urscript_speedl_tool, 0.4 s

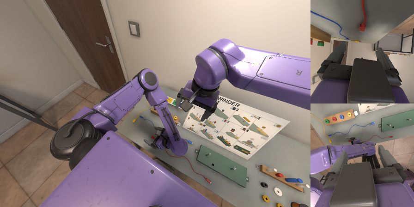R 137 347 206, 0 100 0, 85 0 -53, 94. L -23 646 208, -66 60 45, -60 -5 -80, 94. Base. Camera 712, 0 82 57, 100 0 0

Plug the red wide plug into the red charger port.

speedl(in_tool([0.000, 0.000, 0.000, 0.00, 0.00, 0.00]), a=5) # right
rq_move(0) # right
speedl(in_tool([0.009, -0.004, -0.009, 0.04, 0.04, -0.04]), a=5) # left
rq_move(0) # left
set_base([0.000, 0.000, 0.000])
